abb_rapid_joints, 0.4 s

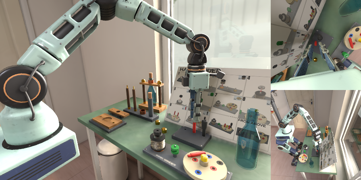R joints 9 46 -37 87 31 58 0, 499 -308 877, 1 0 -100, -82 -58 -1, 26. Torso joints 310. Base. Camera -71 -485 1157, 73 62 -27, 63 -77 -8
MoveAbsJ [9.4,45.7,-36.8,86.5,31.0,57.8,0.2], vmax, fine, tool0;
g_MoveTo 26.0;
Set_torso [310.4];
Set_base [0.0,0.0,0.0];

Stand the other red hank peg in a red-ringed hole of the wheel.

MoveAbsJ [9.9,47.7,-35.5,87.4,32.1,55.0,-0.4], vmax, fine, tool0;
